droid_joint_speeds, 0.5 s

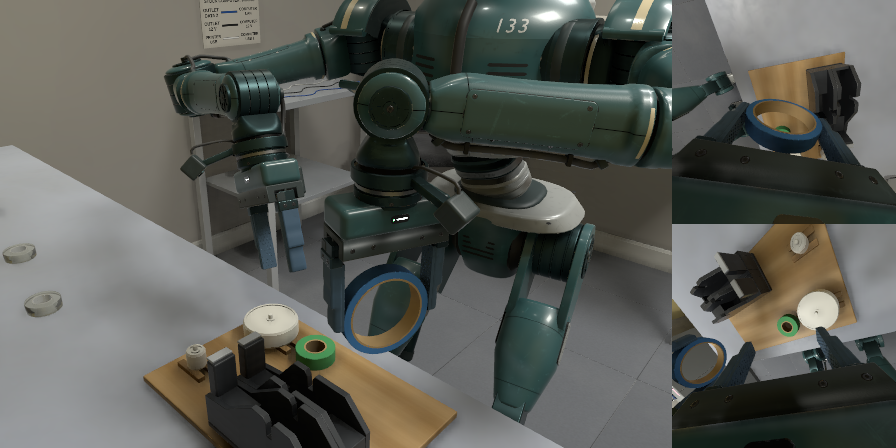R joints 73 41 -75 111 -102 75 -89, 454 -76 139, 17 36 -92, -35 -85 -40, 86. L joints 88 28 -85 89 -92 94 -59, 496 102 162, 0 0 -100, 87 -50 0, 93. Torso joints 331. Base. Camera 902 349 466, -73 -55 -41, -60 80 0

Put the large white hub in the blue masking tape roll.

[0.07, -0.28, -0.26, -0.36, 0.00, 0.43, -0.09, 0.73, 0.00, 0.00, 0.00, 0.00, 0.00, 0.00, 0.00, 0.25, 0.000, 0.000, 0.000, 0.000]
